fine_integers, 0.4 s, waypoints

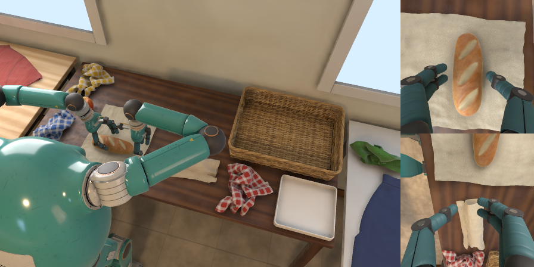R 341 -169 895, 0 0 -100, 100 9 0, 35, tips 0 -26 145, 12 26 146, -12 26 146. L 384 10 814, 0 -44 -90, -100 1 0, 72, tips 0 45 145, 12 -45 146, -12 -45 146. Base. Camera -326 -588 2050, 56 15 -81, 28 -96 2
34102,-16930,89462,21158,23180,-22,3520,0,-2622,14503,1151,2621,14630,-1152,2595,14632,38416,983,81377,19590,-19697,4587,7237,0,4468,14539,1151,-4489,14641,-1151,-4470,14639,0,0,0

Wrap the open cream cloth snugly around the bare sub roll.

31588,-15074,87981,18462,25489,25,2905,0,-2410,14469,1152,2396,14588,-1151,2370,14590,37471,3369,84939,19368,-21237,3658,6521,0,4292,14590,1152,-4097,14641,-1151,-4086,14639,-1,-6,0
